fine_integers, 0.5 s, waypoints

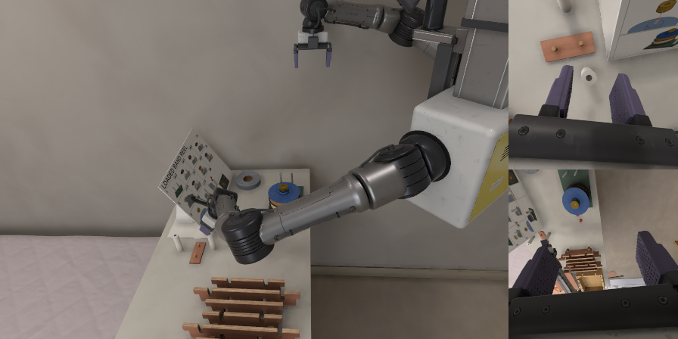R 546 29 574, 0 7 -100, -66 -75 -5, 94. L 556 529 127, 47 24 -85, 45 -89 0, 46. Base. Camera -307 816 987, 70 -41 -59, -57 -81 -12
54577,2894,57398,-28856,10810,426,9400,55601,52933,12693,-28216,-6734,-8087,4573,0,0,0

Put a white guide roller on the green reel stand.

54580,2876,57401,-28861,10812,423,9400,56899,53909,7422,-28162,-6741,-8112,4573,-17,6,0
